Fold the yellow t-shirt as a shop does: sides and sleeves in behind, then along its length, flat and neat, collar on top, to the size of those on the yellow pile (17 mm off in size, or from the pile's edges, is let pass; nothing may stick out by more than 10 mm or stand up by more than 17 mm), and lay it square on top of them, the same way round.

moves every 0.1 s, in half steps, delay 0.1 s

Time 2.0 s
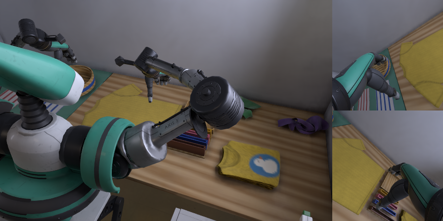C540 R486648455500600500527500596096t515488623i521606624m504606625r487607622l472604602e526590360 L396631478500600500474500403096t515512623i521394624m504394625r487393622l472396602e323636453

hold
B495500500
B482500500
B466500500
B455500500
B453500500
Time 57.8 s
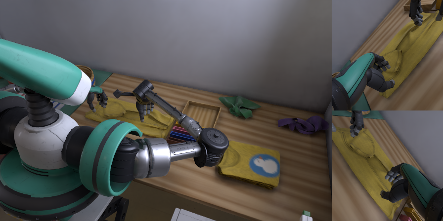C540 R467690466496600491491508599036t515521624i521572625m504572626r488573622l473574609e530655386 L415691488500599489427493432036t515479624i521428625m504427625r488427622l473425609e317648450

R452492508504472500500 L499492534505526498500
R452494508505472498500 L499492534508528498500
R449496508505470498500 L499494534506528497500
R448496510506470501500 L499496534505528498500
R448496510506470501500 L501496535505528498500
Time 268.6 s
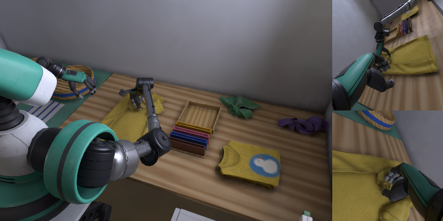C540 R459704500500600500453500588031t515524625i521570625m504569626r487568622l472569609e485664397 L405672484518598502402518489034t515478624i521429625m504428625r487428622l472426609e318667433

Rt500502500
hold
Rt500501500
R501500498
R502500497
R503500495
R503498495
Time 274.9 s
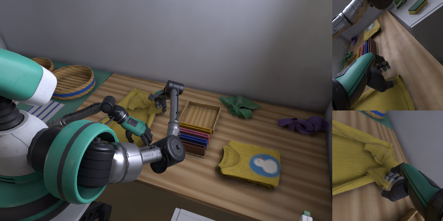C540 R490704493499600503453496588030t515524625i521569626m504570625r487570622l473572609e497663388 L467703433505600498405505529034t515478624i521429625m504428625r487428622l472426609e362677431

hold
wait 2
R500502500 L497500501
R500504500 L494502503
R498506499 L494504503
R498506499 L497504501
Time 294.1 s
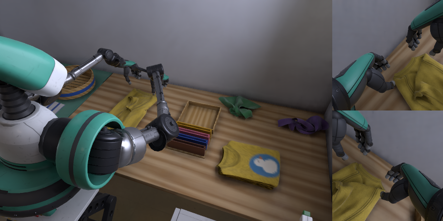C540 R483694520485598509529496596042t515518624i521576626m504576625r488576622l472578609e492658408 L453692539513599494430505428042t515482624i521424625m504424625r487424622l472422609e376647459

R500530500 L505542503
R501528498 L502538501
R498522499 L500532500
R500514500 L500518500
R500504500
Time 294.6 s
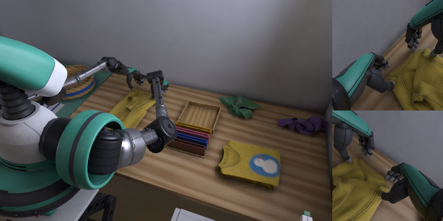C540 R483702520485598509529496596042t515518624i521576626m504576625r488576622l472578609e491660408 L454702539513599495430505428042t515482624i521424625m504424625r487424622l472422609e382646457

hold
hold
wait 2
R500500500 L500502500
R500502500 L501504498
R500504500 L502504497
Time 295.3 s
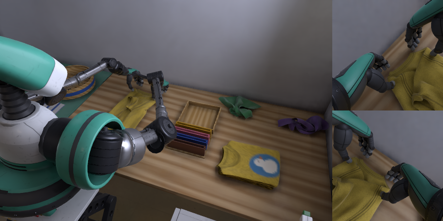C540 R483702520485598509529496596042t515518624i521576626m504576625r488576622l472578609e490660408 L454703539513599495430505428042t515482624i521424625m504424625r487424622l472422609e382646457

R498506499 L502504497
R497506501 L501504498
R497504501 L501506498
R500504500 L500506500
R500506500 L500504500
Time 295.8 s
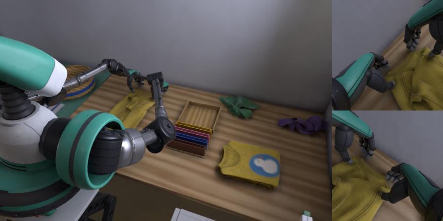C540 R482704520485598509529496596042t515518624i521576626m504576625r488576622l472578609e490661408 L455704539513599495430505428042t515482624i521424625m504424625r487424622l472422609e383646457

R500506500 L502504501
R498504499 L503504499
R498506499 L503504499
R500506500 L500506500
R500506500 L500506500
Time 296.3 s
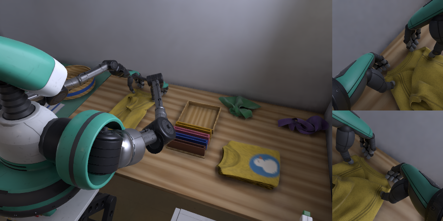C540 R482705520485598509529495596042t515518624i521576626m504576625r488576622l472578609e489661408 L455706539513599495430505428043t515482624i521424625m504424625r487424622l472422609e384645456

R500506500 L500506500
Rt500499500 L500506500
R499506502 L500508500
hold
hold
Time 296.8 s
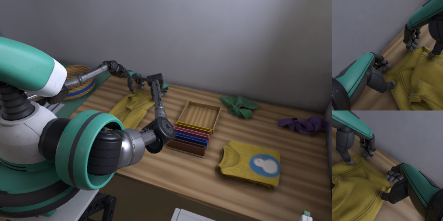C540 R482705521485598509529496596043t515518624i521576626m504576625r488576622l472578609e489661408 L455706538513599495430505428042t515482624i521424625m504424625r487424622l472422609e386644456

R500506500t501499501
Lt500501500
hold
R499508497t501505500i500494500m500495500r500495500l500495500 Lt500495500i500504500m500505500r500505500l500506500
R497508496 L499506497
R498508495t500505500i500494500m500495500r500495500l500495500 L497506494i500504500m500505500r500505500l500506500
R498508495t500505500i500494500m500495500r500495500l500495500 L494508494t500496500i500504500m500505500r500505500l500506500
R498508495i500494500m500495500r500495500l500495500 L494508494t500496500i500504500m500505500r500505500l500505500
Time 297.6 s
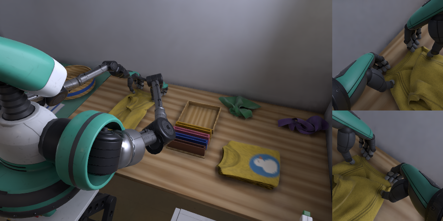C540 R482705520485598509529496596033t515522624i521570626m504571625r488572622l472573609e489661407 L455706538512599495430505428034t515478624i521428625m504429625r487429622l472428609e383647456

R498508492t500504500i500494500m500495500r500494500l500495500 L496506495i500504500m500505500r500505500l501505500
R498508492t500505500i500494500m500495500r500494500l500495500 L496506495t500497500i500504500m500505500r500505500l501505500
R498508495t500504500i500494500m500494500r500494500l500495500 L494508494t500497500i500504500m500505500r500505500l500505500
R498508495t500504500i500494500m500494500r500494500l500495500 L494508494i500504500m500505500r500505500l500504500
R498508492t500504500i500493500m500494500r500494500l500495500 L494508494t500498501i500504500m500505500r500505500l500504500
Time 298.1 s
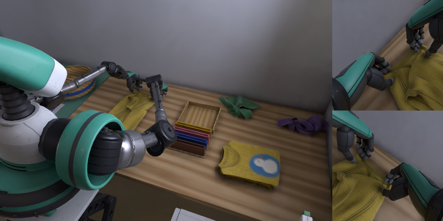C540 R481705518485598509529495596019t515528624i521560626m504564626r488563622l472565609e490663406 L453706537513599495430506428020t515471624i521434625m504437625r487437622l473436609e379651456

R498508492t500504500i500493499m500494499r500494500l500495500 L494508494t500499501i500504500m500505500r500505500l500505500
R499508493t500504500i500493499m500493499r500494500l500495500 L494508494t500498501i500504500m500505500r500505500
R499508493t500504500i500493499m500494499r500494500l501495500 L494508494t500498501i500505500m500505500r500505500l500505500
R498508492t500504500m500494499r500494500l501495500 L494508494t500498501i500505500m500505500r500506500l500505500
Rt500504500i500495498m500494499r500494499l500495500 L496510495t500498501i500505500m500506500r500506500l500505500
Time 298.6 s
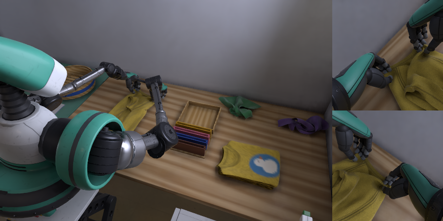C540 R481705516485598509529495596005t515534624i521552626m504556626r488553622l472557609e491664404 L452706535513599496430506428006t515464624i521441625m504445626r487445622l472443609e376655456

Rt499505500m501493499l500495500 Lt500497501i500505500m500506500r500506500l500505500
Rt499504500i500496499m501493499l500495500 Lt500496500i500506500m500507499r500505500l500505500
R501510498t499503499i500499500m501497499r500499500 Lt500494500i500506500
Rt501516495i499491497m500494497 Lt500493499i500508498m500503498
Rt502529487i498484493m501490494 Lt501490497i499507497m500506497
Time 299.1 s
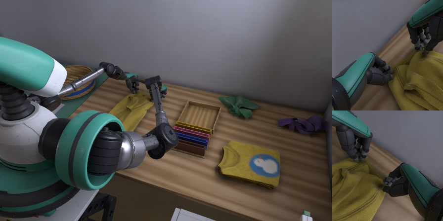C540 R480705516485598510529495596001t516536625i522551626m504553627r488547621l472550609e492664404 L452706535513599496430506428000t515462625i522446627m504449627r487453622l472451609e375655456

Rt504537481i497479490m501487493 Lt502476490i498513495m501511495
Lt504464482i497519491m501514493
Lt505461480i498520490m502514493
hold
hold
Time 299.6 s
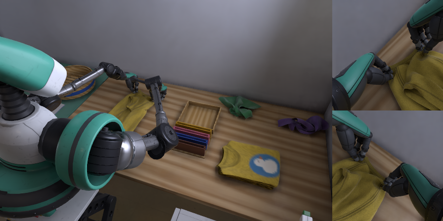C540 R480705516485598510529495596000t516538624i521551626m504551626r488547621l472549609e492664404 L452706535513599496430506428000t517460625i522448626m506450627r487453622l472452609e375655456

Lm503510494
Lr500499500
R500508500 L497510501
R500500500 L496500500
R499490497500500500500 L497488498500498500500
R499478497503500499500 L496476495503498499500
R498468495504498497500 L495464493504500497500
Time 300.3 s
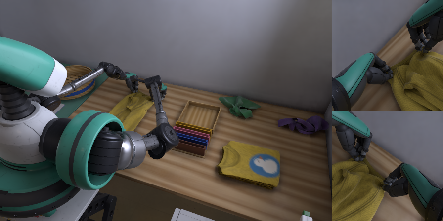C540 R480704516485598510529495596000t516538624i522551626m504550626r488547621l472549609e493664403 L452705534513599496431506428000t516458625i521447626m502453626r487454621l472452609e372657456

R498462492505498496500 L492458489506498497500
R494460490507496495500 L491458483507498495500
R493460484507494495500 L488458480507498495500
R490460481507494495500 L486456476509496496500
R488460477508494493500 L484458471509496496500
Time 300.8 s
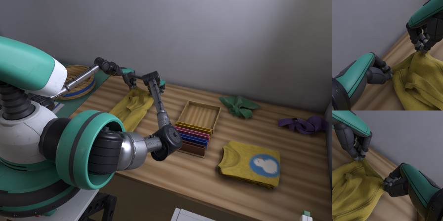C540 R479695513488598514526489596000t516538624i522551626m504550625r488547621l472549609e495664400 L450695532516599502432513427000t516458625i521447626m502453626r487454621l472452609e365661455

R488462473508494493500 L482462467509498496500
R486466472510492494500 L483468465509498496500
R486470472510492494500 L483472465507498495500
R488474473510492494500 L483478465506498497500
R488478473507494495500 L482480467508500498500
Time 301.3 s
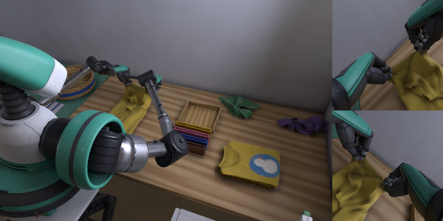C540 R475684506494597524518478596000t516538624i522551626m504550625r488547621l472549609e501666393 L445684523521597512436523427000t516458625i521447626m502453626r487454621l472452609e353668451

R487482474506494497500 L484484471506500497500
R489486475506494497500 L485488473506500497500
R494492485 L492494482
R498498495
R500500500500500500500
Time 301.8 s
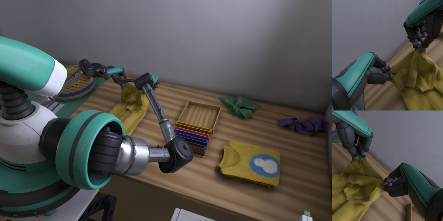C540 R473681501496596529513472595000t516538624i522551626m504550625r488547621l472549609e503667389 L442681516523596518436529428000t516458625i521447626m502453626r487454621l472452609e347671449

hold
hold
hold
R498486495501498498500 L495484493503498499500
R494470490505496496500 L489468487504498497500
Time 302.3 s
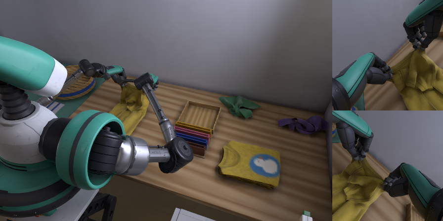C540 R473681501496596529513472595000t516538624i522551626m504550625r488547621l472549609e503667389 L442681516522596518436528428000t516458625i521447626m502453626r487454621l472452609e348671449

R492460486506494494500e515486497 L486460481506498497500
R488458484507494492500 L485458478508498498500
R487458481508496493500 L485458478508498498500
R487458481509496496500 L484460475508498498500e478496499
R487464481507496495500 L485466473506500497500
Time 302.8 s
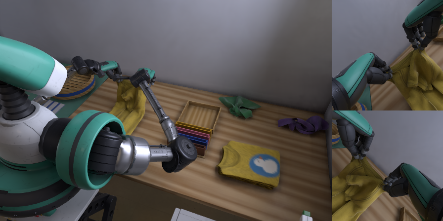C540 R470670497500594535507465593000t516539624i522551626m504550625r488547621l472549609e506665388 L438670511525594525439535429000t516458625i521447626m502453626r487454621l472452609e344671448

R487470481506498497500 L486472476506500497500
R492482486504500497500 L490482485504500497500
hold
hold
hold
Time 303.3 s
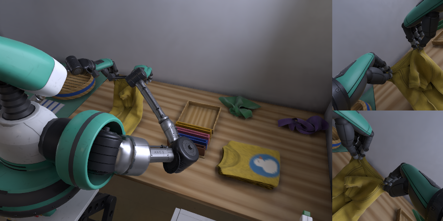C540 R468665494501592539505461592000t516539624i522551626m504550625r488547621l472549609e507664386 L436665507527592528440539430000t516458625i521447626m502453626r487454621l472452609e340671447

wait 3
L500498500
hold
hold
B499500500
B491500500
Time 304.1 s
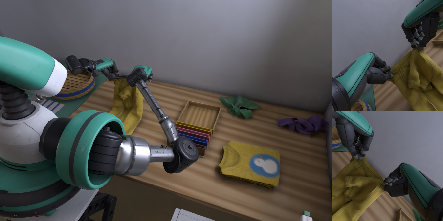C540 R468665494501592538505462592000t516539624i522551626m504550625r488547621l472549609e507664386 L436665508526592528439539430000t516458625i521447626m502453626r487454621l472452609e340671447

B477501500
B462501500
L494490485503500499500 B451501499
B447501499
B450502499
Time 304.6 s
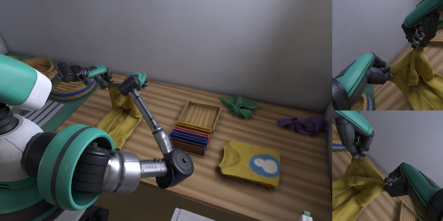C540 R462665478501592538505462592000t516539624i522551626m504550625r488547621l472549609e502664373 L430665491527592528439539431000t516458625i521447626m502453626r487454621l472452609e335671434

B460501500
B474501500
hold
hold
hold
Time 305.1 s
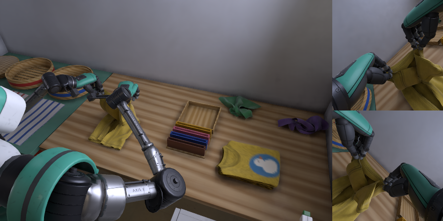C540 R456664464502592539505461592000t516539624i522551626m504550625r488547621l472549609e495664356 L424665477527592529439539431000t516458625i521447626m502453626r487454621l472452609e328671418

hold
hold
hold
hold
hold
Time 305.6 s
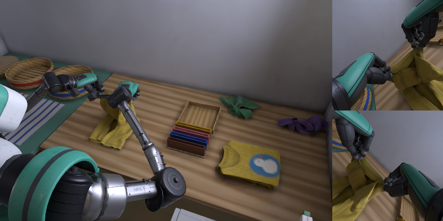C540 R456665464501592539505461592000t516539624i522551626m504550625r488547621l472549609e495664356 L424665477527592529439539431000t516458625i521447626m502453626r487454621l472452609e328671418

hold
hold
hold
hold
hold
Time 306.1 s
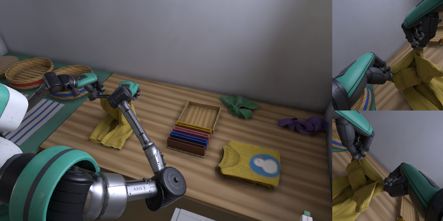C540 R456665464501592539505461592000t516539624i522551626m504550625r488547621l472549609e495664356 L424665478527592528439539431000t516458625i521447626m502453626r487454621l472452609e328671418

hold
hold
hold
R494496503503502499500 L494496506503504499500
R489494508503504499500 L489494512503506499500
R485496510503506499500 L486496517503508499500
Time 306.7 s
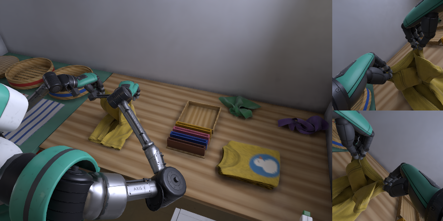C540 R456665465502592539505461592000t516539624i522551626m504550625r488547621l472549609e495665357 L424665478527592529438539432000t516458625i521447626m502453626r487454621l472452609e327670418

R482498511503508499500 L487498520501508498500
R480500512502508501500 L486500522501508498500
R481502514500508500500 L484500521501508498500
R479504513501508498500 L483502522503508499500
R477504512503510499500 L482504524503508499500
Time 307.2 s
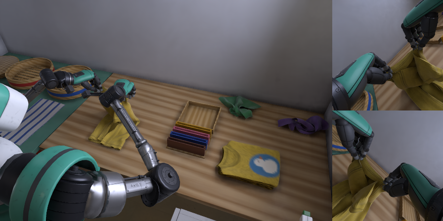C540 R452665468504591540511459591000t516539624i522551626m504550625r488547621l472549609e490666362 L420665483530591528434541437000t516458625i521447626m502453626r487454621l472452609e323668418

R475508511503512499500 L482510524501510498500t504465481
R475514511503512499500 L481514526501512498500
R479518509501510498500 L486518522503510499500
R485522506501506498500 L489520515503506499500
R494522503501504498500 L494522506
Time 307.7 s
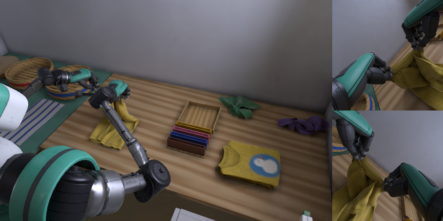C540 R445668471509591541519458589000t516539624i522551626m504550625r488547621l472549609e483668366 L416668490533591527429542444000t516458625i521447626m502453626r487454621l472452609e319667418

R498522499 L500522500500502500500
R499522497 L501522498
R499522497 L499522497
R499520497 L499520497
R499518497 L499518497
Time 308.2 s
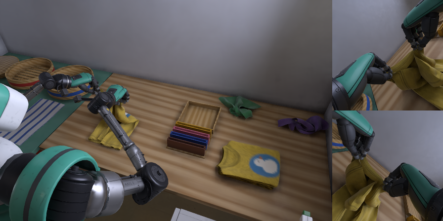C540 R445674471511590541521457588000t516539624i522551626m504550625r488547621l472549609e482671365 L415674490534590526428543445000t515458625i521447626m502453626r487454621l472452609e318668417

R501510498
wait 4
L500500500
hold
hold
hold
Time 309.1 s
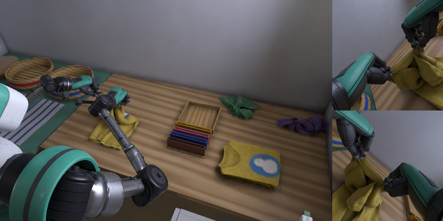C540 R445676471511590541521457588000t516539624i522551626m504550625r488547621l472549609e482672364 L415676490534590526428543445000t515458625i521447626m502453626r487454621l472452609e318669416

hold
R506502494502496501500 L502500492501496498500
R510504490503494499500 L507502483501494498500
R515504485504492497500 L511504476503492499500
R519504483504490497500 L510506474503490499500
R520508481503490499500e531494469 L510506469504490497500
